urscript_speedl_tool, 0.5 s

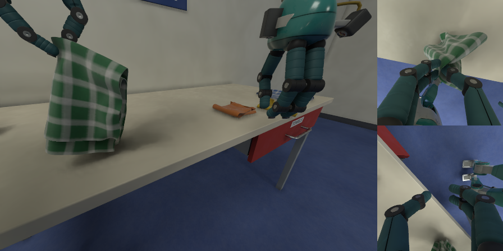R 151 66 221, -1 100 0, -4 0 -100, 32, tips 0 -25 145, 12 24 146, -12 24 146. L -198 -28 221, -1 100 0, 75 0 66, 0, tips 0 10 147, 12 -6 147, -12 -6 148. Base. Head 0 26. Camera 976, 0 44 90, 100 0 0

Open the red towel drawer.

speedl(in_tool([0.000, 0.000, 0.000, 0.00, 0.00, 0.00]), a=5) # right
rq_move(191) # right
set_thumb([0.000, 0.000, 0.000]) # right
set_index([0.000, 0.000, 0.000]) # right
set_middle([0.000, 0.000, 0.000]) # right
speedl(in_tool([0.000, 0.000, 0.000, 0.00, 0.00, 0.00]), a=5) # left
rq_move(255) # left
set_thumb([0.000, 0.000, 0.000]) # left
set_index([0.000, 0.000, 0.000]) # left
set_middle([0.000, 0.000, 0.000]) # left
set_base([0.002, -0.034, 0.025])
set_head([0.00, 0.00])
